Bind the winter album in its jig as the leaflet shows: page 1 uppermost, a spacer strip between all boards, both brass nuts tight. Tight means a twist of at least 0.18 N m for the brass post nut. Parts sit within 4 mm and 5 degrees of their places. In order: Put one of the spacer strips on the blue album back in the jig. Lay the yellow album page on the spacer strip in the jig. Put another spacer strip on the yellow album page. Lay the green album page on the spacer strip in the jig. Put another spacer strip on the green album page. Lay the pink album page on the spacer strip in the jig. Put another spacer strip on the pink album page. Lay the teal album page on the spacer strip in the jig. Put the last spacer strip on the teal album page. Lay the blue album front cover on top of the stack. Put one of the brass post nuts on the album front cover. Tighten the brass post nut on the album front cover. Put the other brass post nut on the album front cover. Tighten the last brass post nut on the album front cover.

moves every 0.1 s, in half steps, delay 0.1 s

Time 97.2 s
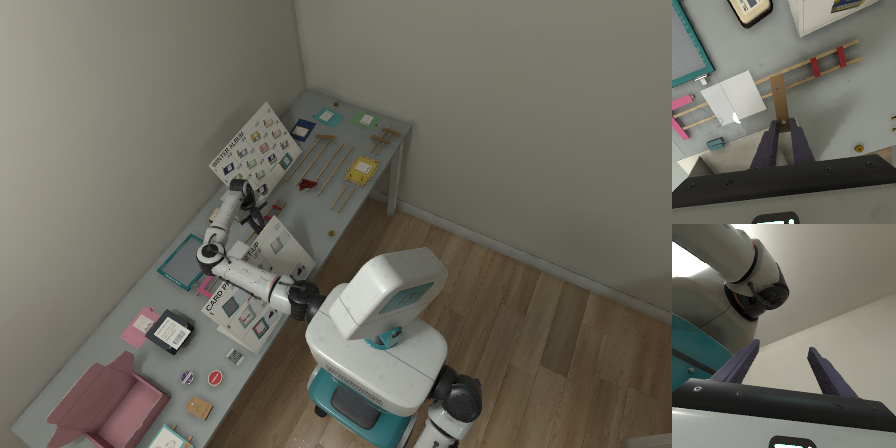C557 R576804313507411544599512508090e527813245 L407840465506600495567500574021e392763391

B574500499
B573500500
B572500500
B571500500
B570500499
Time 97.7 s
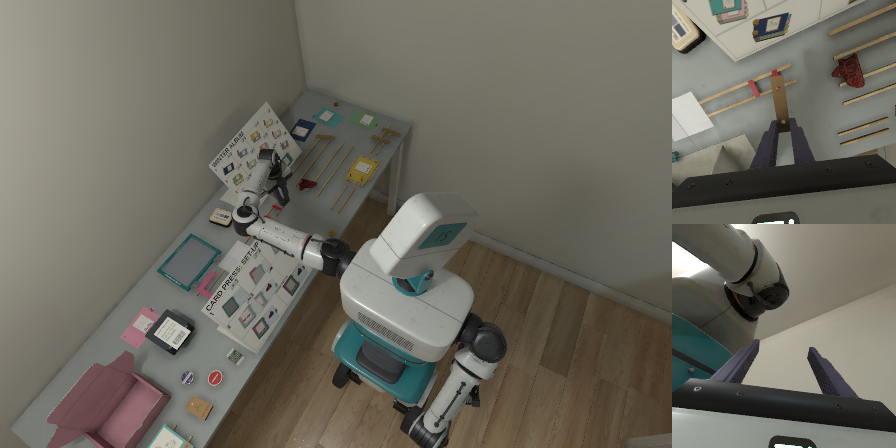C557 R597804347507411544599512508090e548813279 L429840500506600495567500574021e414763426

B569500499
B566500500
B563500500
B560500500
B557500500
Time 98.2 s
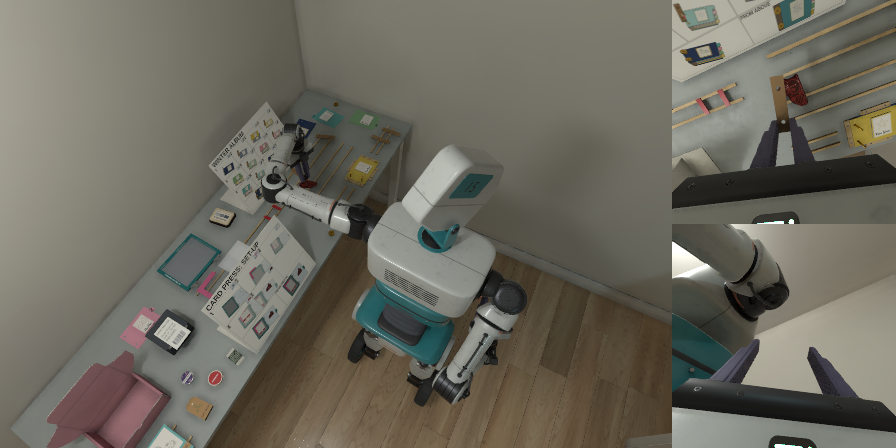C557 R617804378507411544599512508090e568813310 L448840530506600495568500574021e434763457

B553500500
B549500499
B544500499
B540500500
B535500500
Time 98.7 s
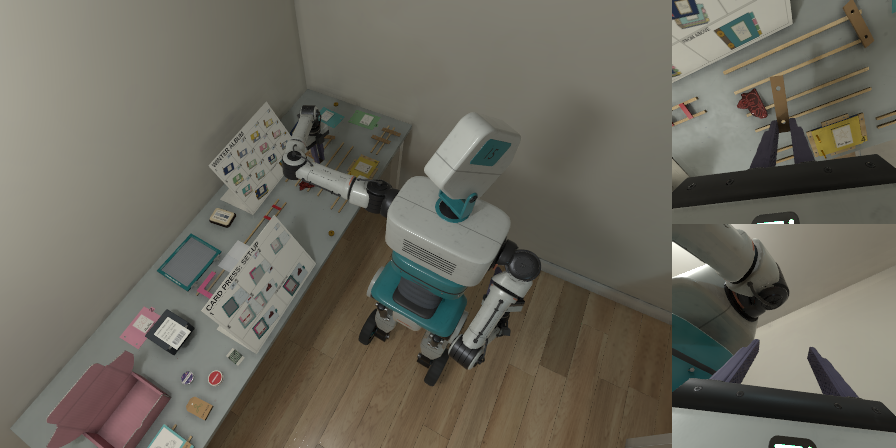C557 R632804401507411544599512508090e583813334 L463840554506600495568500574021e449763481

B530500500
B525500500
B520500500
B515500500
B509500500
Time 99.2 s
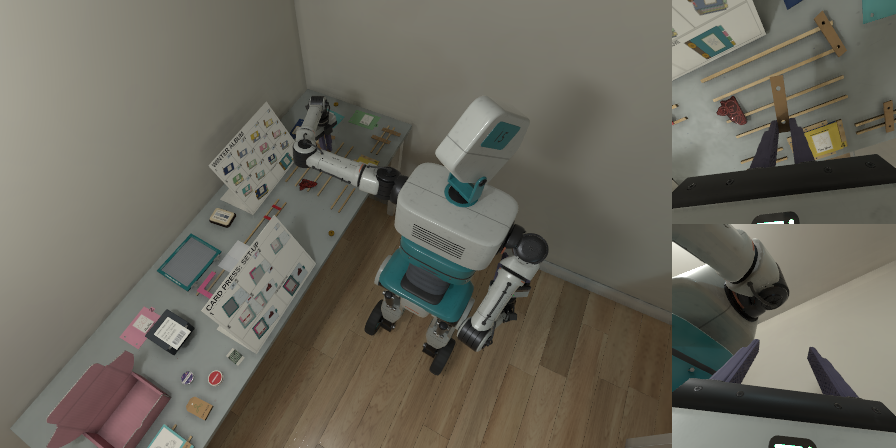C557 R639804413507411544599512508090e592813347 L471840566506600495568500574021e458763494

hold
hold
hold
hold
hold
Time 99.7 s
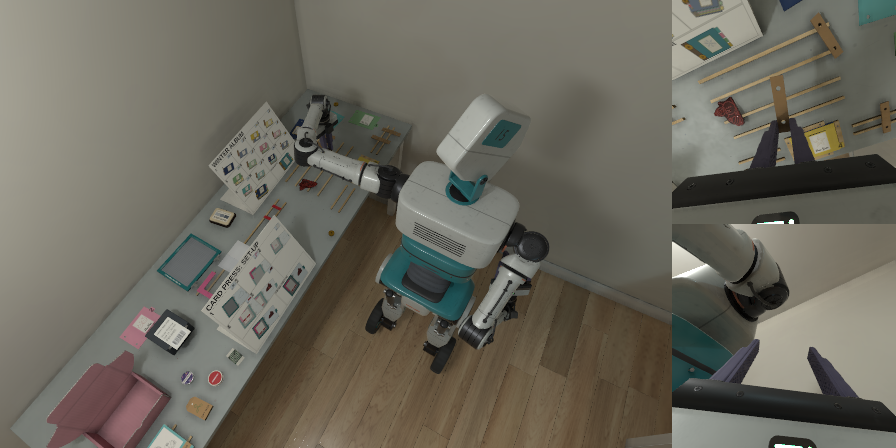C557 R640804414507411544599512508090e593813349 L471840567506600495568500574021e459763496

L505502497
L514504494500498500500
L532512485501494501500
L551518476501492501500
L567524466503490503500
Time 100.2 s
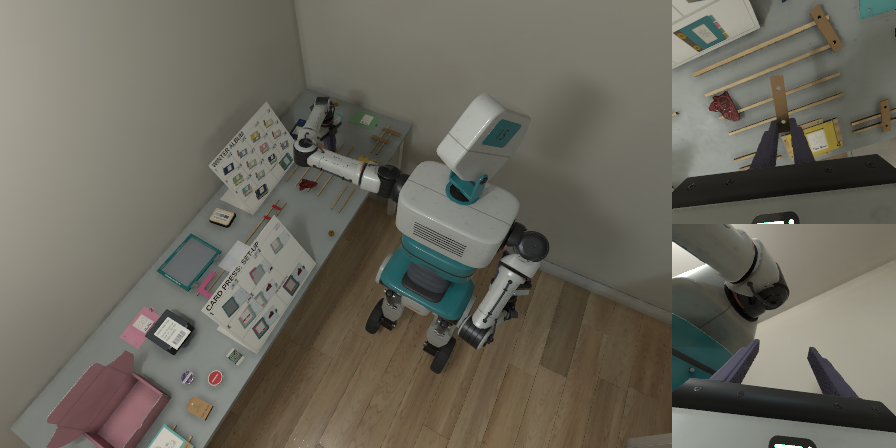C557 R640804414507411544599512508090e593813349 L477842565506600496565500576021e458763495

L580528461503488503500
L585528458501488501500
L588524458501488501500
L589520456502486504500
L585518458502486504500
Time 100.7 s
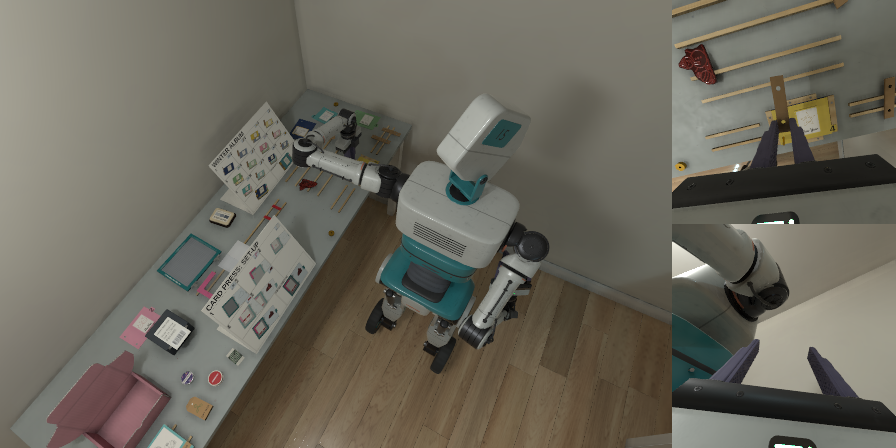C557 R640804414507411544599512508090e593813349 L499849554503600499557499582021e458761493

L574522464501488501500
L559528472500490500500
L534524482
L515514492500498500500
L505506497
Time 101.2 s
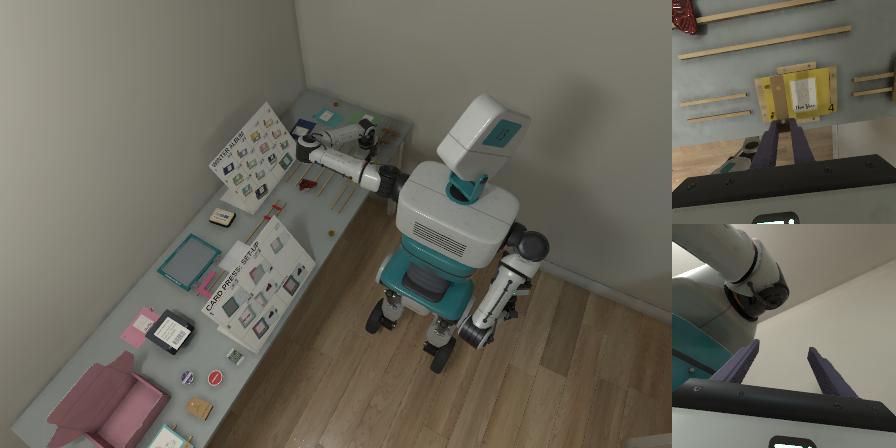C557 R640804414507411544599512508090e593813349 L514855546501600500549500587021e460763499

hold
hold
L500500500
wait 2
L496502496
L490502491
L479506484e490498481
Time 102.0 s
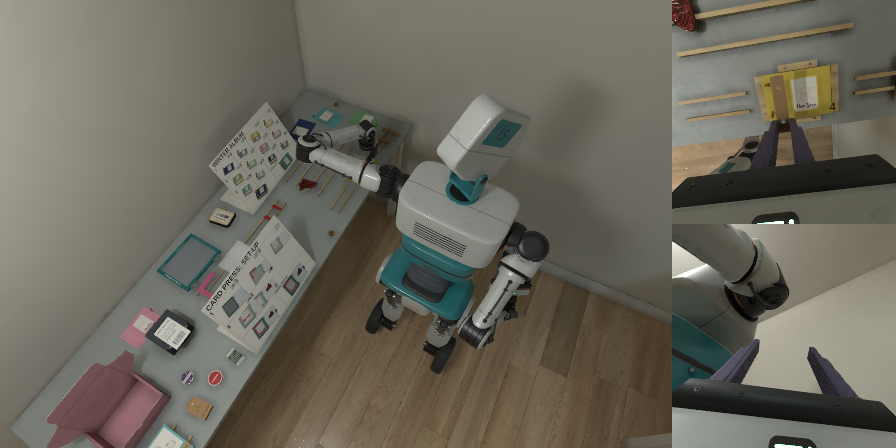C557 R640804414507411544599512508090e593813349 L514855546501600500549500587021e460763499

L475510480499500501500
L484512485
L494514495
L500514500
L500510500
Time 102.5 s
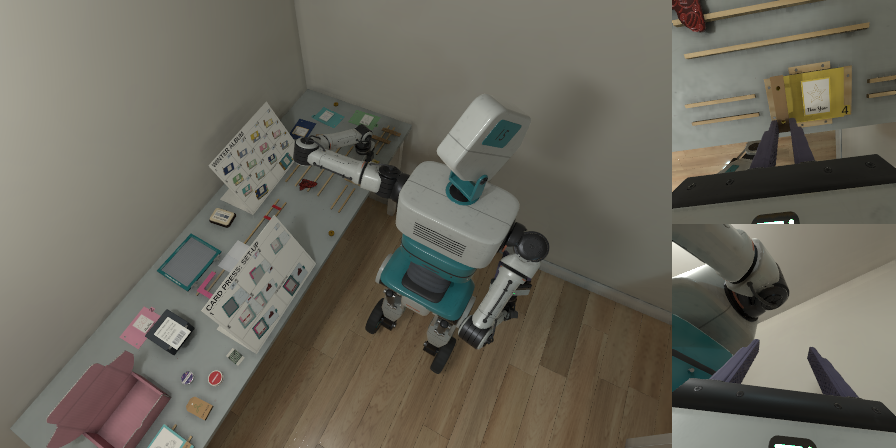C557 R640804414507411544599512508090e593813349 L510859542500600499549501587021e459762496

L500506500
L500502500
hold
hold
L500506500
L500514500
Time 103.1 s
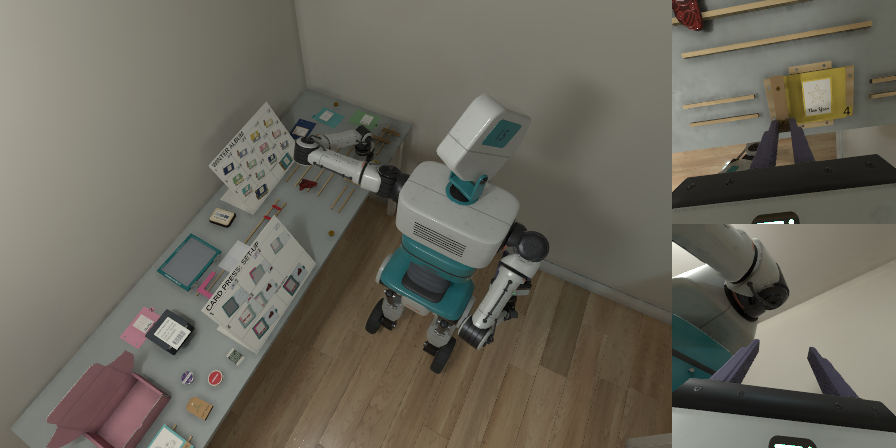C557 R640804414507411544599512508090e593813349 L510860542500600499549500587021e459762496

L500524500
L500532500
L500526500
L500516500500498500514
hold
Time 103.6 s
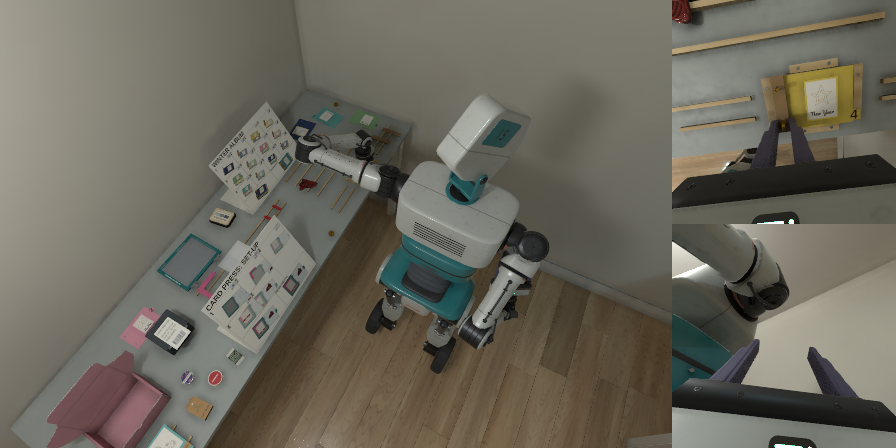C557 R640804414507411544599512508090e593813349 L510866542500600499549501587021e460763499

hold
hold
hold
hold
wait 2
L500492500
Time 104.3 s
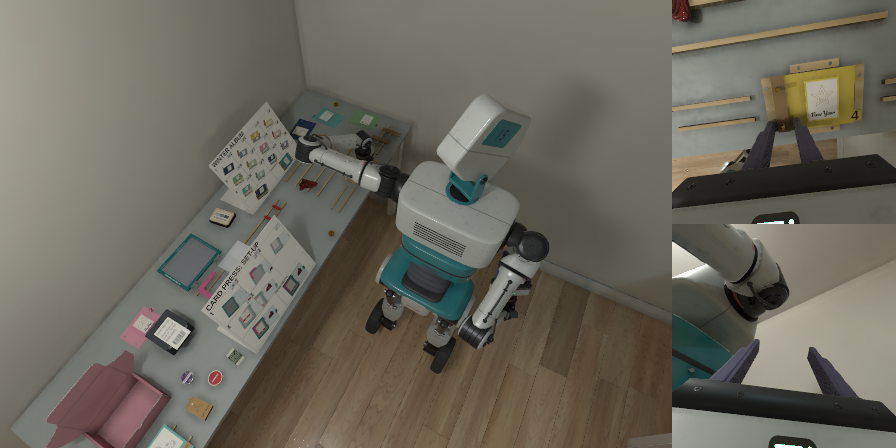C557 R640804414507411544599512508090e593813349 L510866542500600499549501587035e460764499

L500480500
L500458503501502501500
L501438508501504501505
L499436528503514505500
L499448552506528511515
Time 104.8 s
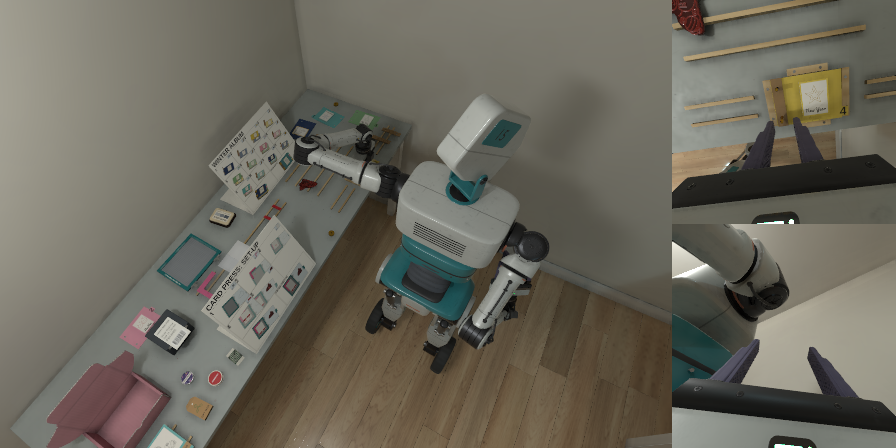C557 R640804414507411544599512508090e593813349 L510856544499600501551500586035e459762496

L501468581512540516500
L500486602517548517510
L501498610521552519500
L501502613524552518510
L503502615526552515500
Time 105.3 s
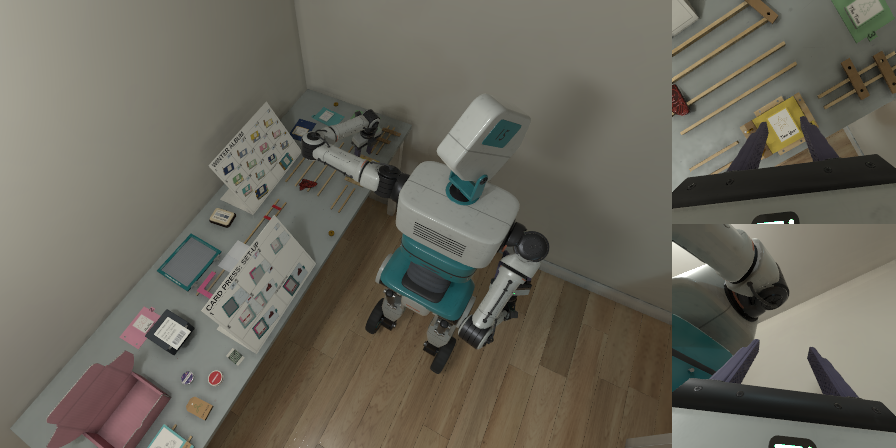C557 R640804414507411544599512508090e593813349 L510850569488598517581500558069e464766506

L506502617529552512504
L507502616530554511500
L508504614530554508500
L511506614530554502500
L514508611530554500500
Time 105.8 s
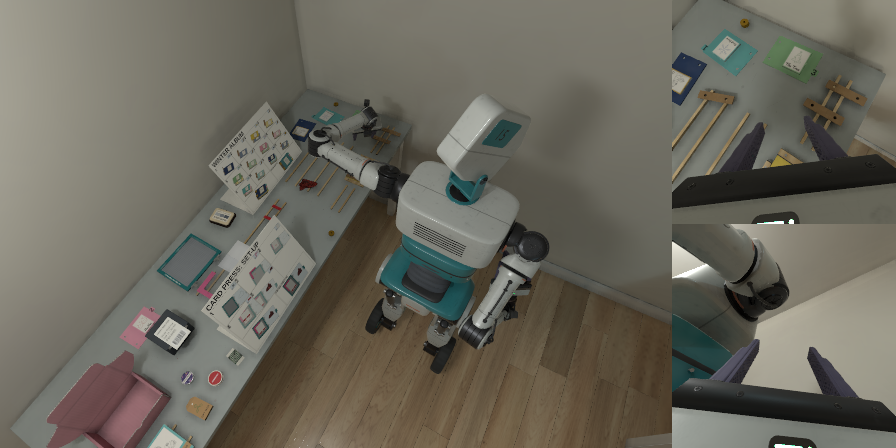C557 R640804414507411544599512508090e593813349 L512851600494588546599500512074e469770513

L515510610528554498500e517506520
L516510605528552495500e526510525
L513506591524542494500e528520525
L507510570518530495500
L507506565518526495500
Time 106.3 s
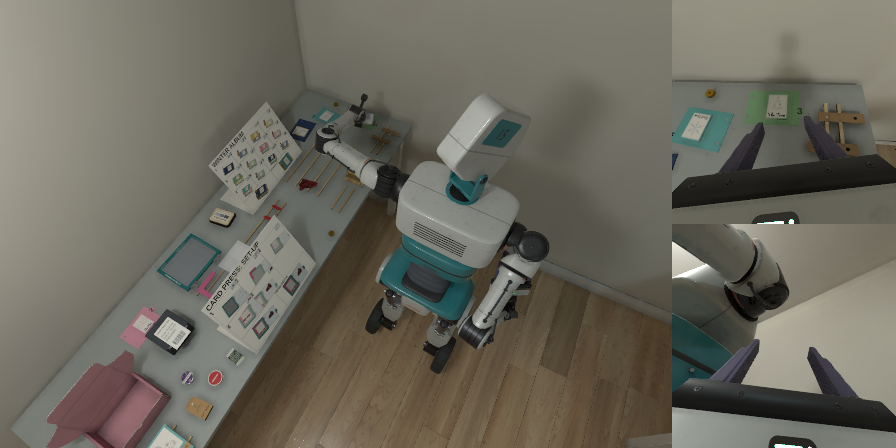C557 R640804414507411544599512508090e593813349 L516853626521576561595500468074e476774519

L507506565519520493500
L505508566518516492500
L502510549514510494500
L500510527511504497500
L499504513
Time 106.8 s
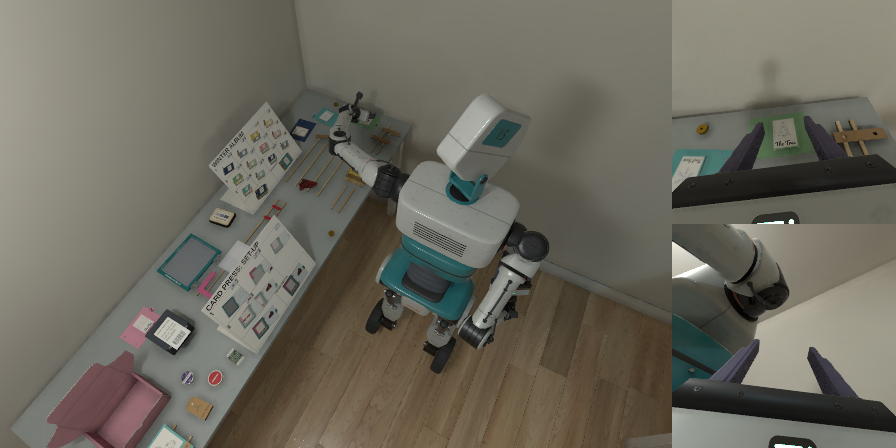C557 R640804414507411544599512508090e593813349 L517856642536565567588499453074e487785526

hold
hold
hold
hold
L500508503
L500520506
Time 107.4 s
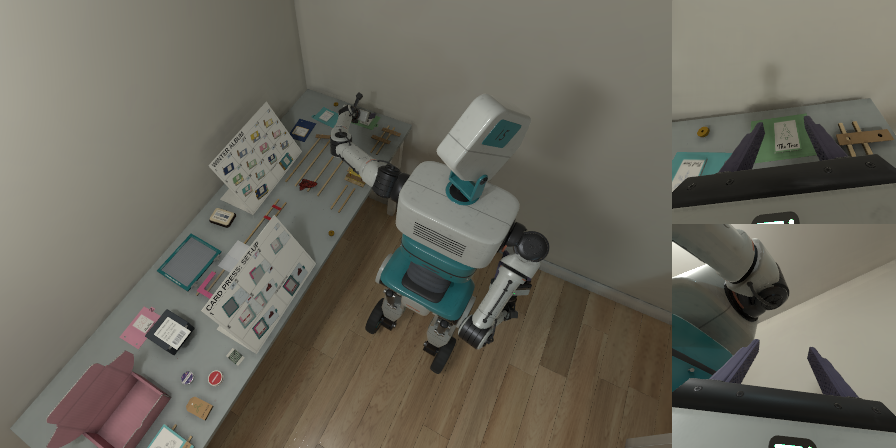C557 R640804414507411544599512508090e593813349 L517856643536564568589500453074e489787526

L505538510
L506548511500498500500
L505542510
L502526504
L501510501500500500500
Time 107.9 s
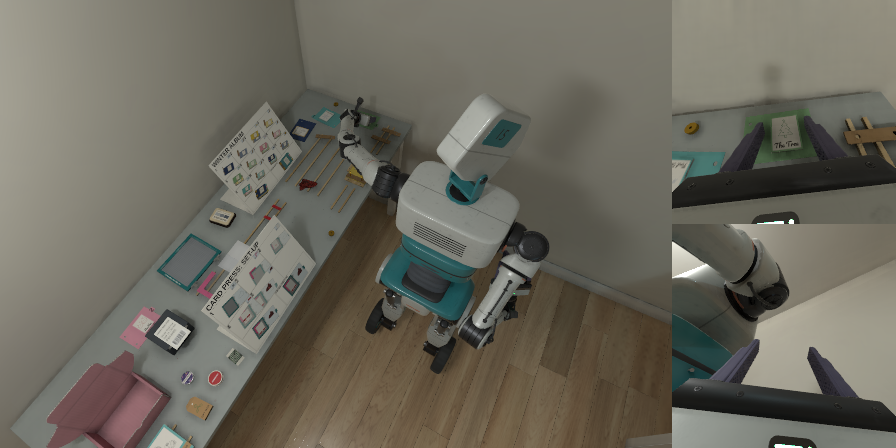C557 R640804414507411544599512508090e593813349 L518865645535564568589500454074e498794529

hold
hold
L499500501500500500460
L499500501500500500460
L500500500500500500460
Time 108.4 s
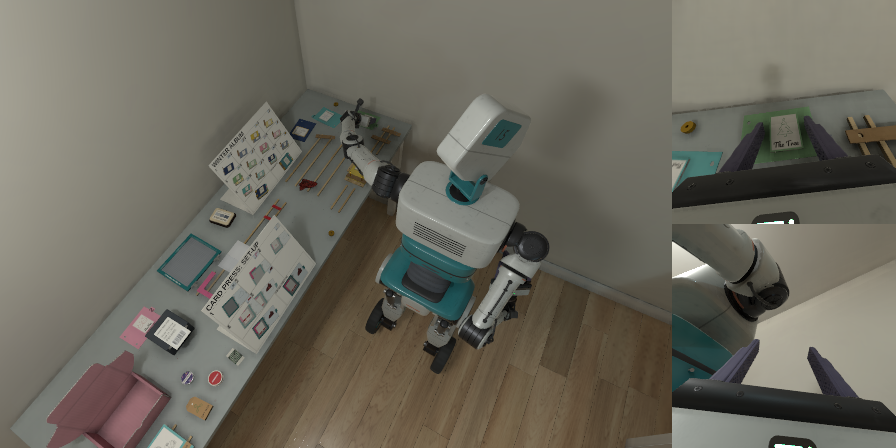C557 R640804414507411544599512508090e593813349 L518866645535564568589500454074e501795529

hold
L500502500500500500460
L500502500500500500490
L500500500500500500490
L500500500500500500490
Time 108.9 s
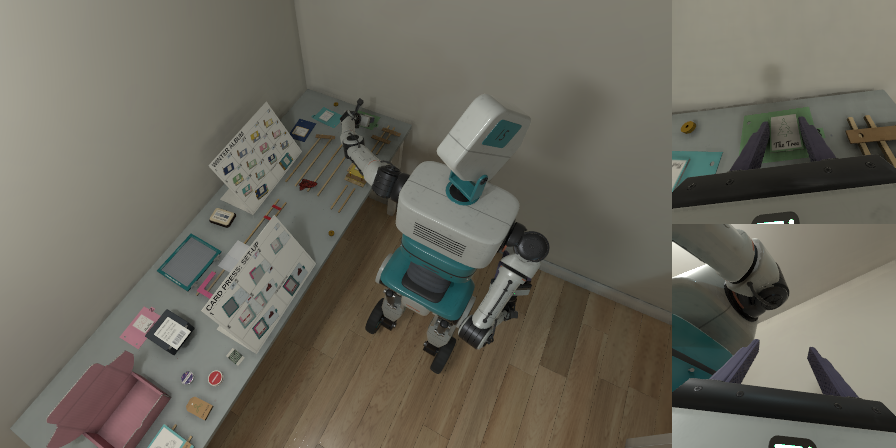C557 R640804414507411544599512508090e593813349 L518866645535564568589500454055e501795530

hold
hold
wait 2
L500492500
L500480500
L499456501
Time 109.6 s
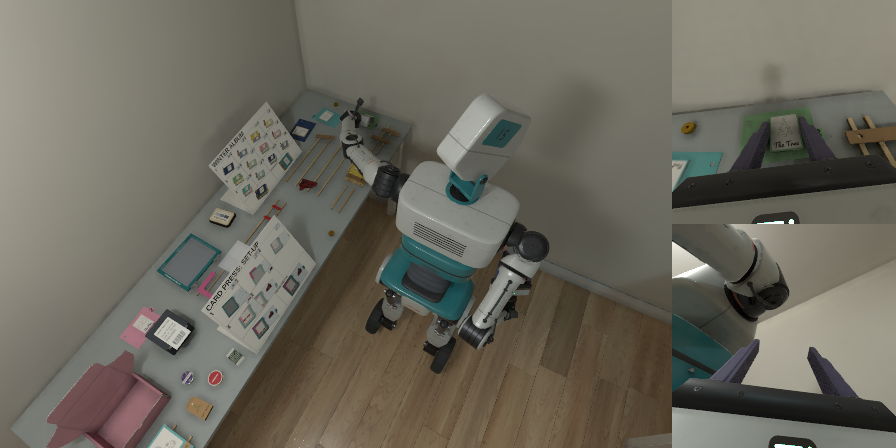C557 R640804414507411544599512508090e593813349 L518865645535564568589500454055e500795529

L499434499500498500500
L491424489496494502500
L482426481493488502500
L477450472493478502500
L477476463492472501500
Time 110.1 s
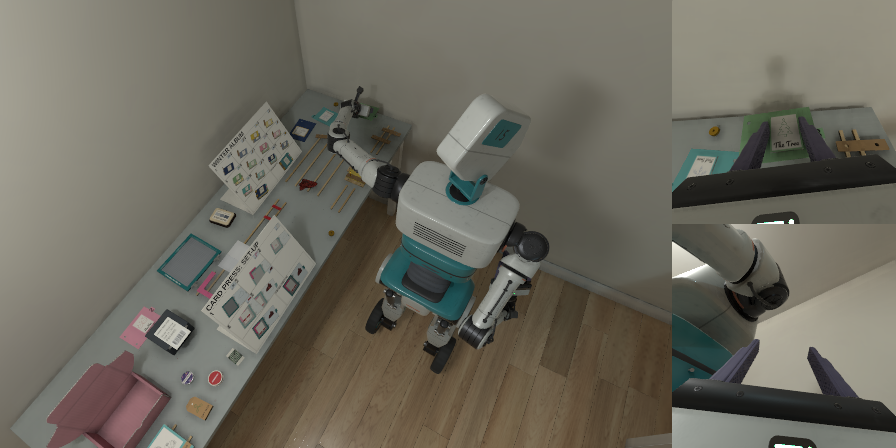C557 R640804414507411544599512508090e593813349 L515848643529566569592501461054e486782526

L476486458492472501500
L477490453492470501500
L483494447496466499500
L487496443500464500500
L489496437500460500500
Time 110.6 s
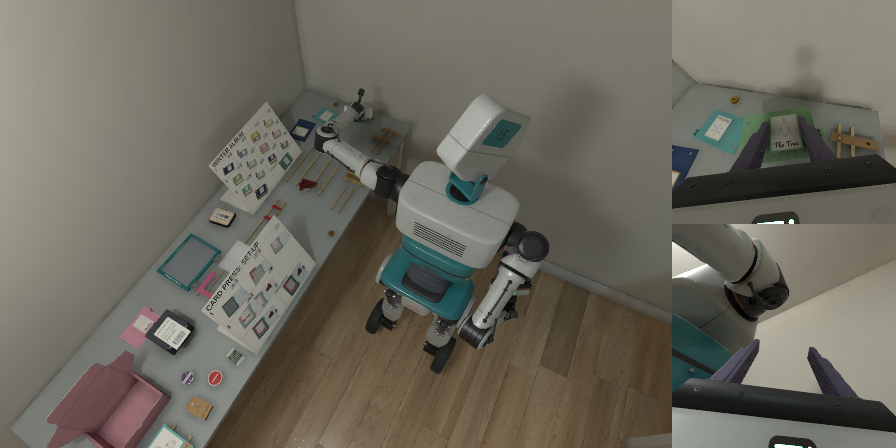C557 R640804414507411544599512508090e593813349 L510845629508570571599500489054e475772519

L492500421500452500500
L494504404501444501500
L498506397504440501500
L499510395504438501500
L504516396504438504500
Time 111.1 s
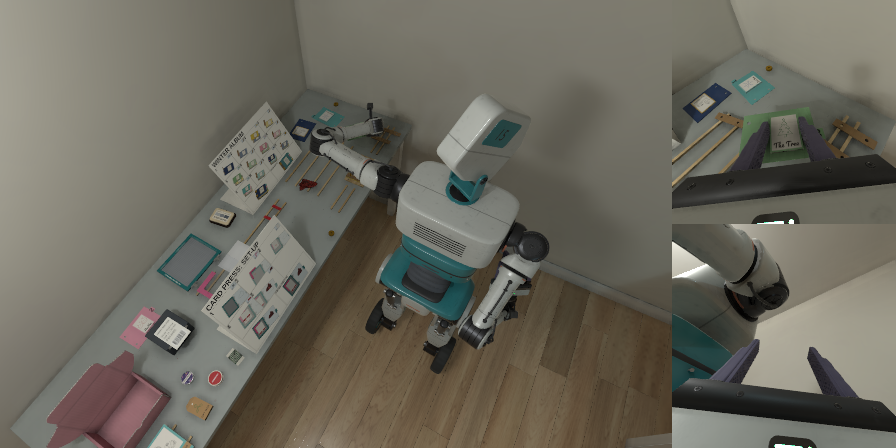C557 R640804414507411544599512508090e593813349 L509845605474568568593499536054e471771515

L508520395504438504500
L511522397502440504500
L511524403502442504500
L512524420500452503500
L513520440499464504500
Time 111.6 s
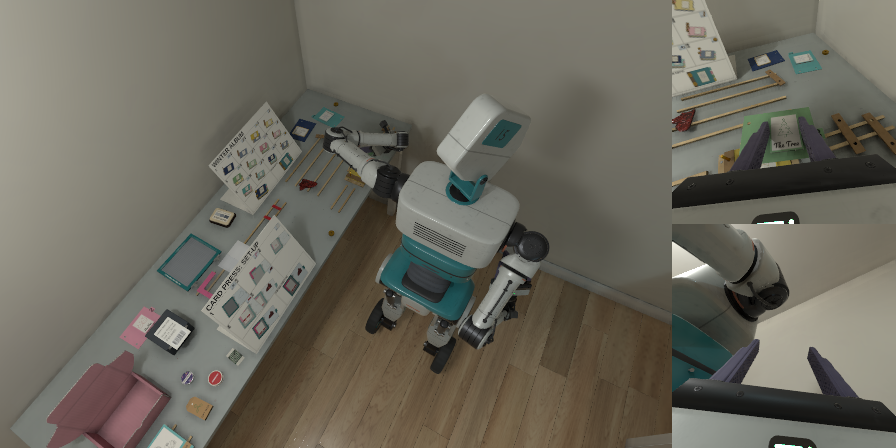C557 R640804414507411544599512508090e593813349 L511850578440564548562498579054e483779524

L510514461497476503500
L506510478499488501500
L504504490499494499500
L501502496
hold
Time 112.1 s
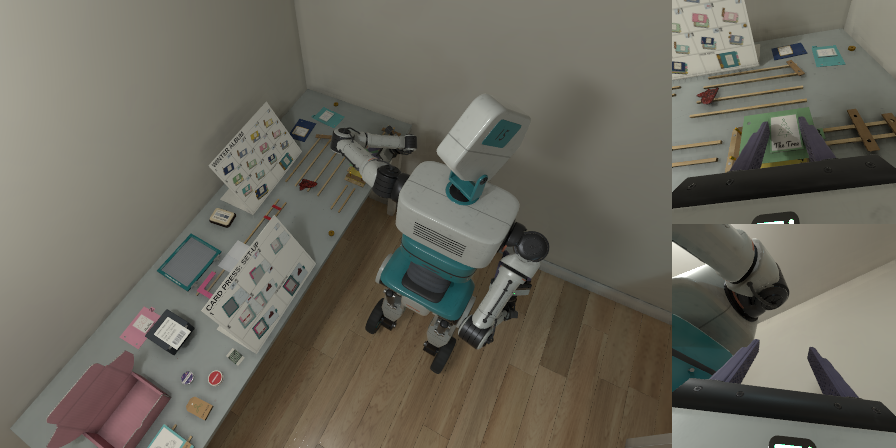C557 R640804414507411544599512508090e593813349 L513852571433564537549500587054e490784528

hold
hold
L495502493
L491502484
L483504468501500501500
L478506459
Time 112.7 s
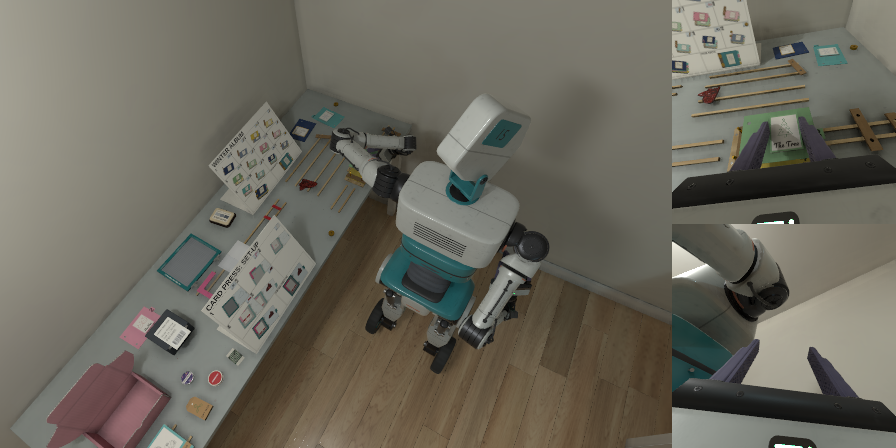C557 R640804414507411544599512508090e593813349 L512853569433564538549500587054e488784526

L484512470500500503500
L494516489
L500516500
L501512501
hold
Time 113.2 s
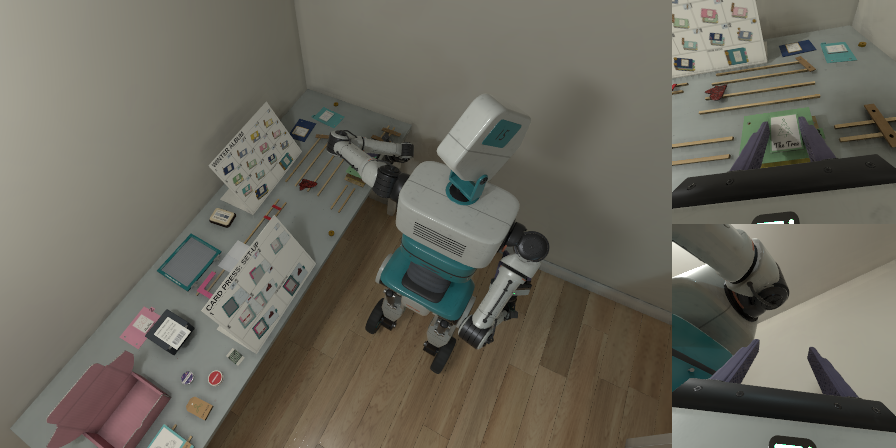C557 R640804414507411544599512508090e593813349 L509856564432563538549500587054e486785525

hold
hold
L500506500
L500512500
L500522500
L500528500
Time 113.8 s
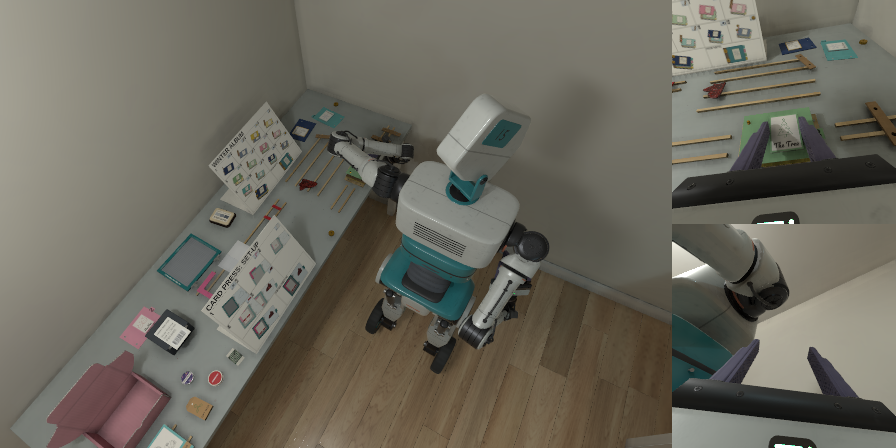C557 R640804414507411544599512508090e593813349 L509858564432563538549500587054e487786526

L500522500
L500514500500500500514
L501506499
hold
hold
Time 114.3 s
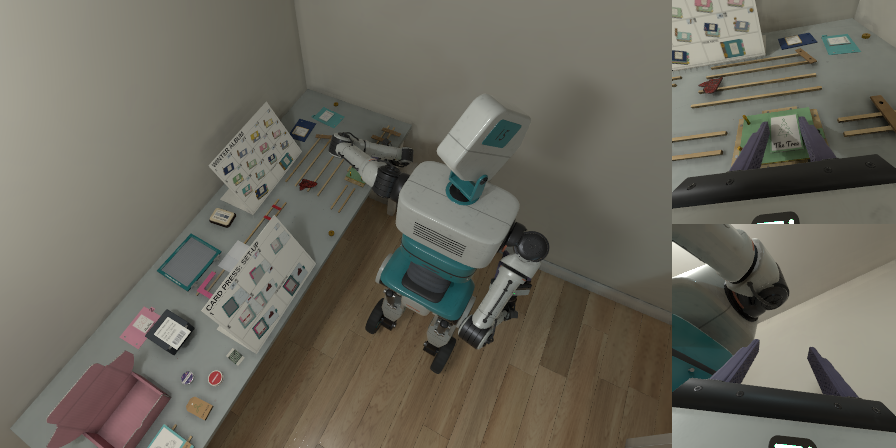C557 R640804414507411544599512508090e593813349 L509863563432563538549500587065e488788526

hold
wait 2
L500490500
L500478500
L502454504500502500500
L505434512500508500511
